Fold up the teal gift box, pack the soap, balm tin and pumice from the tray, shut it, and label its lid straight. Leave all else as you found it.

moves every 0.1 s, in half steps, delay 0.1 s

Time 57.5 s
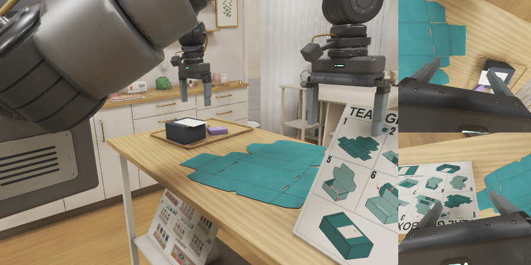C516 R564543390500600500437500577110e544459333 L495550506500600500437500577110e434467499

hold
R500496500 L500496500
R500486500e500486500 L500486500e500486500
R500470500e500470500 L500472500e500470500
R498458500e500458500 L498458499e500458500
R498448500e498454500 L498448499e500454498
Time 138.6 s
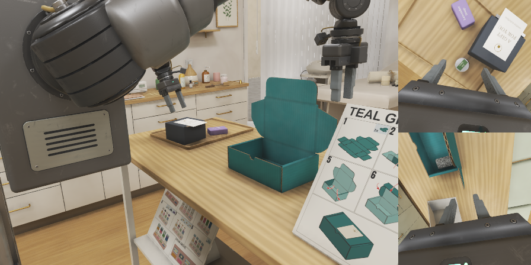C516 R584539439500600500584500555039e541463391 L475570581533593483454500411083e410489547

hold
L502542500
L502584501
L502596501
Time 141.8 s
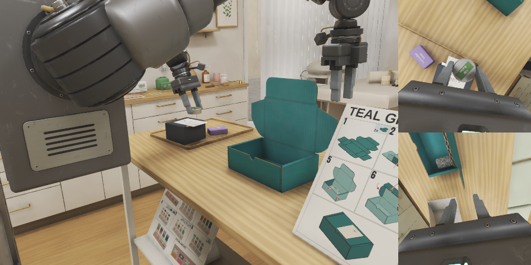C516 R584539439500600500584500555039e541463391 L495563536529593478439500421050e413485546

L545488397498512500500
L547486396500512500500
L547488394500514500500
L547490396500514500500
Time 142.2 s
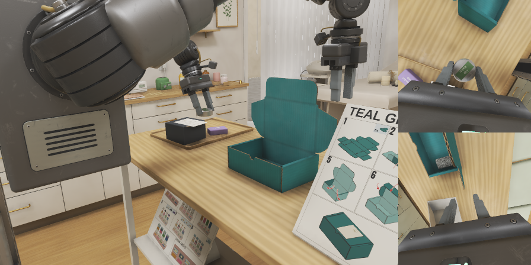C516 R584539439500600500584500555039e541463391 L504561515527593475432500426050e424484543

L550492400500512500500e573488468
L555498403500512500500e581490460
L562504407500512500500e584496455
L572514413500512498500e588506448
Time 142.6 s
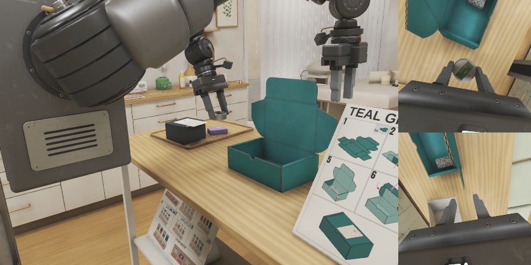C516 R584539439500600500584500555039e541463391 L515560494524593473426500433050e439482536

L577522420500512498500
L580530429500512500500
L583532433500512500500
L583536435500512498500
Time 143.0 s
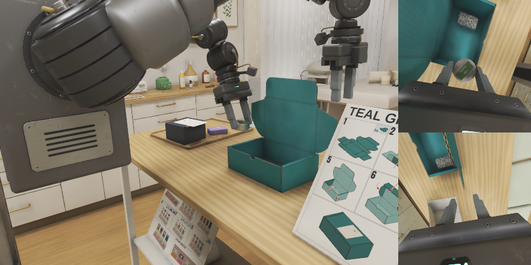C516 R584539439500600500584500555039e541463391 L529564479522593470421500439050e458484524

L578532440500512498500
L550520461
L519506485
hold
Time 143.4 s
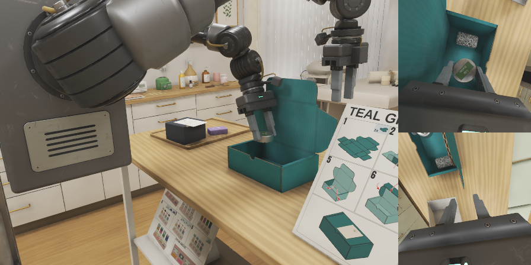C516 R585539439500600500584500555039e541463391 L545571467520593469416499445050e473489509

hold
hold
hold
hold
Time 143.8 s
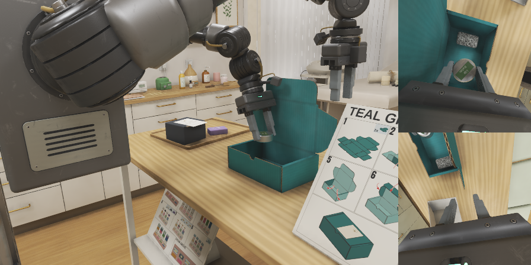C516 R584539439500600500584500555039e541463391 L544570468521593468416500445050e473489509

hold
L500498500
hold
hold
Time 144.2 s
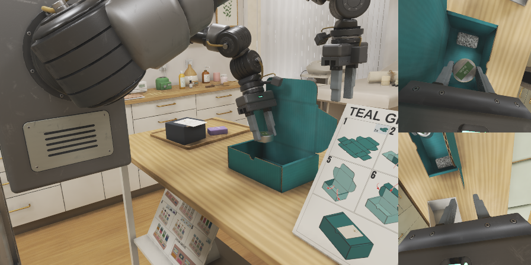C516 R584539439500600500584500555039e541463391 L545570467520593468416500445050e473489509

hold
L509528486
L516554473
L521568468
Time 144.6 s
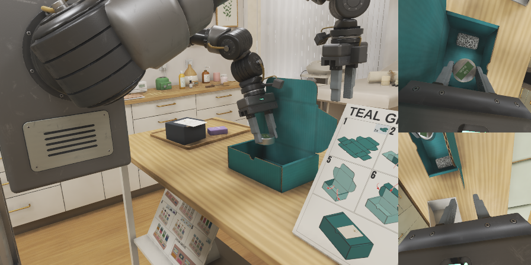C516 R584539439500600500584500555039e541463391 L546574465520593468416499445050e474491508

L522564470
L515560476
L509552486
L504544491
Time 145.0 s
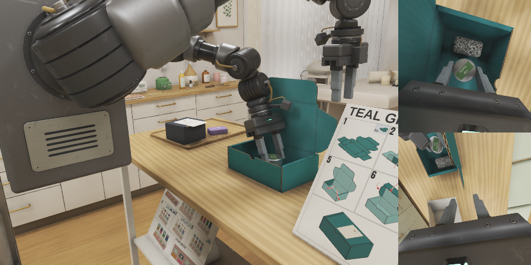C516 R585539439500600500584500555039e541463391 L549587460520593469416499445050e479500502

L501540496500498500510
L501526498
hold
hold
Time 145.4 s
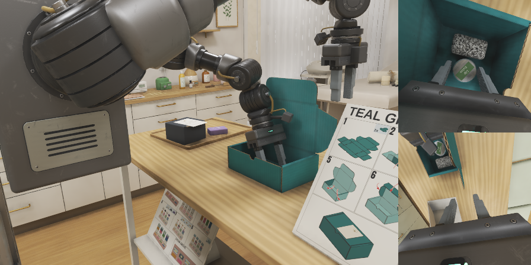C516 R584539439500600500584500555039e541463391 L550594459520593469417499445060e480506499

L498492500
L495462505
L491430514
L479404532
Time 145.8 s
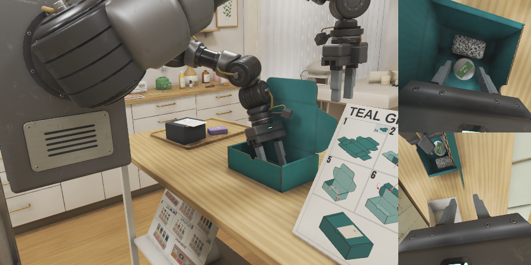C516 R584539439500600500584500555039e541463391 L550589460521593469417500445060e480504500

L465398550500496500503
L449410572500486502500
L435430590501474506505
L427450600501466506500
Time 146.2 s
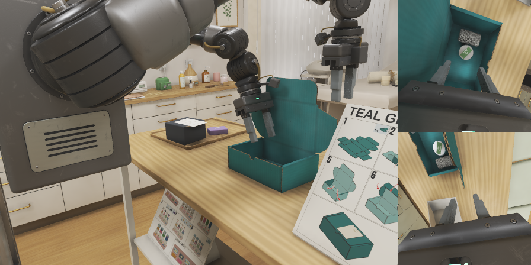C516 R584539439500600500584500555039e541463391 L542570471522593471421500439065e471491512

L427458606501460506503
L432472613502458508500
L444480616502456508503e430478550
L458492623504456507500
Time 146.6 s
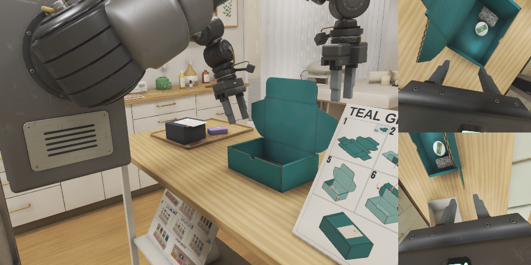C516 R584539439500600500584500555039e541463391 L527562494526594479441498419071e454485527

L467502629504458507500
L476514633504458507500
L483518634504458507505
L483520634504458507500
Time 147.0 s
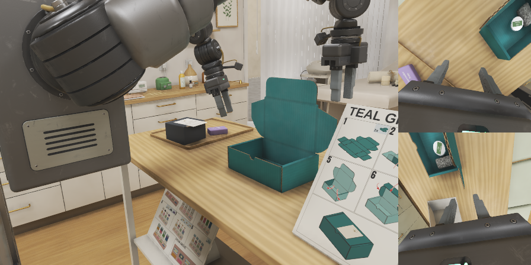C516 R584539439500600500584500555039e541463391 L521563521526596489469497405076e444484535

L485518633503458505503
L484518631503458505500
L485518633503458505503
L485520633503460505500
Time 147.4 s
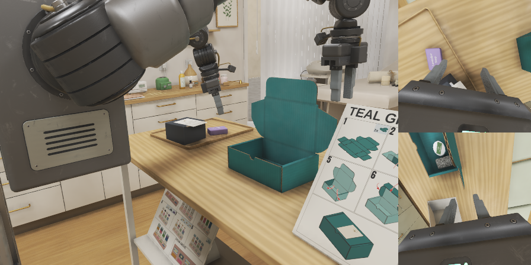C516 R584539439500600500584500555039e541463391 L518567548524597498499498400082e442487536

L485518625503462505500
L492510580503474503500
L499502529
hold
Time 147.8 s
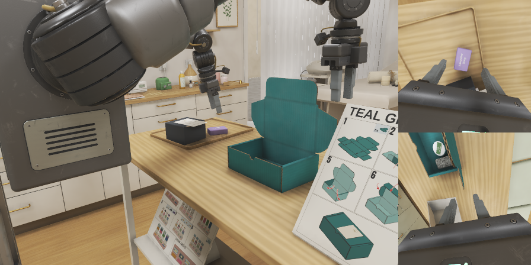C516 R585539439500600500584500555039e541463391 L515570569520598503521499402082e449491532

hold
hold
L502544501
L503586503500498500500
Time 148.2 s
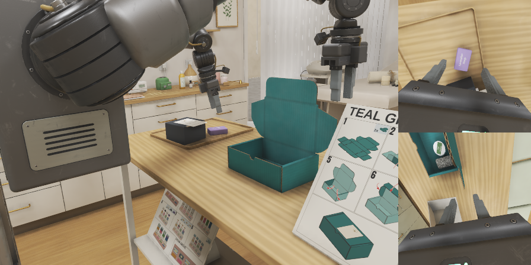C516 R584539439500600500584500555039e541463391 L515570569521598504521500402082e450492532

L503598503
L503578503
L502562501
L502548500
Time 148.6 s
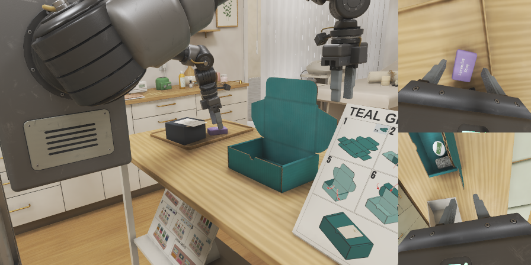C516 R585539439500600500584500555039e541463391 L516587570520598504522499402082e452503531

L502526500
hold
L500500500
L500500500500500500460
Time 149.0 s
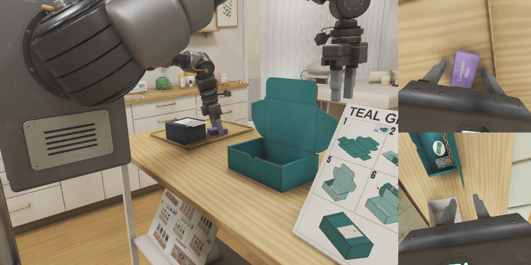C516 R584539439500600500584500555039e541463391 L516594570520598504522500402082e454508530

L500498500500500500460
L500498498500500500460
L500498498500500500473
L500500500
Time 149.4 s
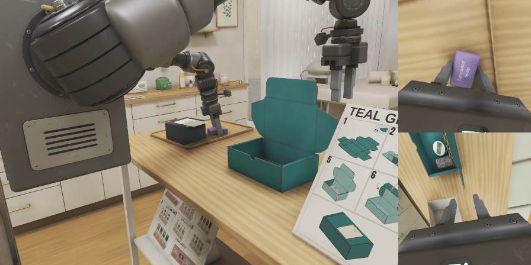C516 R584539439500600500584500555039e541463391 L516594570520598504522500402054e454507530

hold
L500496500
L500472500
L500444500
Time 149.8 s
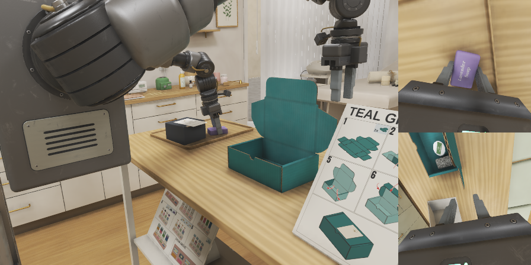C516 R584539439500600500584500555039e541463391 L516593570520598504522500402050e454507530

L500414498
L498400492
L502406467500510500490
L505428437500522502500
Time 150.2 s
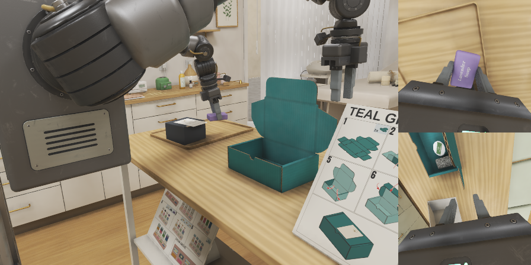C516 R584539439500600500584500555039e541463391 L516576569521598504521500402050e451497532

L510460411500532502500
L512484394500536500500
L510500389498536500500
L512500386498538500500e498486499
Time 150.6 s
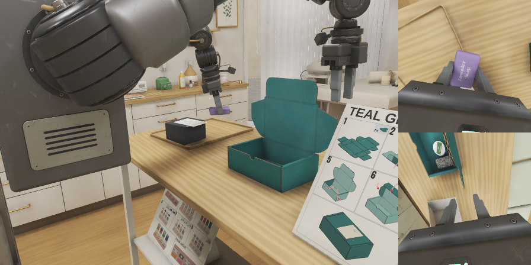C516 R584539439500600500584500555039e541463391 L518569550521598501499501400049e446488534

L512500388498538500500e506484492
L512500386500540500500
L510500389500538500500
L512498388498538500500
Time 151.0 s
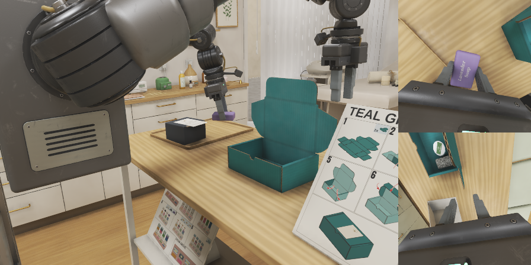C516 R584539439500600500584500555039e541463391 L520569530520598496475501403049e446485533

L513500390498538500500
L517502389498538500500
L525502391500540500500
L534502393500540500500
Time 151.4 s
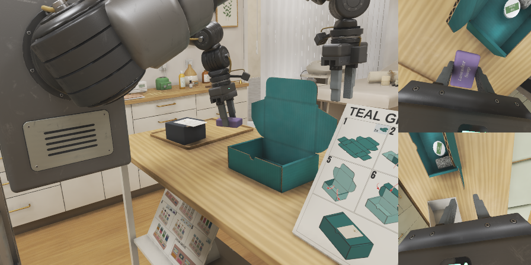C516 R584539439500600500584500555039e541463391 L523569504517598489446500416049e453485529

L544504401500538500500
L555506405498538500500
L561508409498538500500
L560508418500536498500
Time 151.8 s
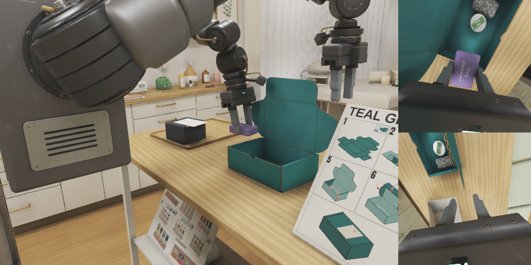C516 R584539439500600500584500555039e541463391 L533570483513598484425499434049e466485517

L539504449501522498500
L516500480
L500498500500502500500
hold
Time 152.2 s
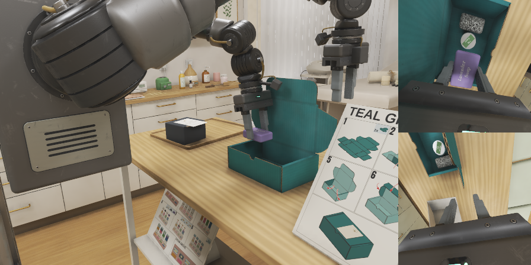C516 R585539439500600500584500555039e541463391 L540571474511598483417500445049e475486505

hold
hold
L500528500
L500556500
